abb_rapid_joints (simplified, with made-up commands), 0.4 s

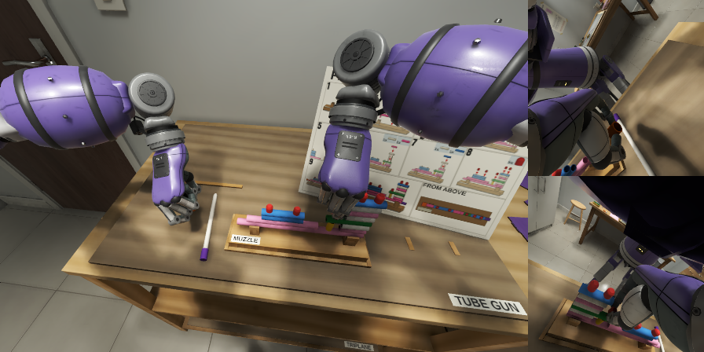R joints 125 6 -93 75 128 -108 -117, 416 24 139, -2 -1 -100, -98 -19 2, 2, tips 15 34 125, 16 57 126, 7 45 63, -10 43 55. L joints 95 84 -73 117 122 -90 -136, 328 284 73, 21 -32 -92, 93 36 8, 7, tips 17 -31 106, 18 -61 108, 7 -45 63, -10 -43 56. Torso joints 373. Base. Head 28 46. Camera 175 38 433, 61 33 -72, 47 -88 0
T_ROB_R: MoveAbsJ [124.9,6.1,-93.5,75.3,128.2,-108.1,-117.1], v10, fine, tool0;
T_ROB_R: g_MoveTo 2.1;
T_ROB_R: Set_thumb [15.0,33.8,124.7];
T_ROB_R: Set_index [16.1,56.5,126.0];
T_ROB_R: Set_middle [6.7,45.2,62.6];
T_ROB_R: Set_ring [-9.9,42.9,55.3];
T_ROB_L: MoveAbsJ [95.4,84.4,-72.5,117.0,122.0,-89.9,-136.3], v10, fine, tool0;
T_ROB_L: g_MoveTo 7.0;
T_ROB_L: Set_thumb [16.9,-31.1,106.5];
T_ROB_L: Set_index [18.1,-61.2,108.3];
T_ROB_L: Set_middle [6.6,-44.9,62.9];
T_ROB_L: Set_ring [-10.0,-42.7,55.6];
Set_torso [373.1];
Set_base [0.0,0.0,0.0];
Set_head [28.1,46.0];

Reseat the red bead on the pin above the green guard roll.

T_ROB_R: MoveAbsJ [124.3,6.1,-93.7,75.3,127.6,-107.7,-117.3], v20, fine, tool0;
T_ROB_R: g_MoveTo 0.5;
T_ROB_R: Set_thumb [15.9,43.3,122.0];
T_ROB_R: Set_index [17.1,46.9,122.7];
T_ROB_R: Set_ring [-9.9,42.5,55.6];
T_ROB_L: g_MoveTo 0.0;
T_ROB_L: Set_thumb [16.8,-35.8,103.7];
T_ROB_L: Set_index [19.5,-53.4,104.4];
T_ROB_L: Set_middle [6.6,-44.9,62.8];
T_ROB_L: Set_ring [-10.0,-42.8,55.5];
Set_head [27.9,46.0];
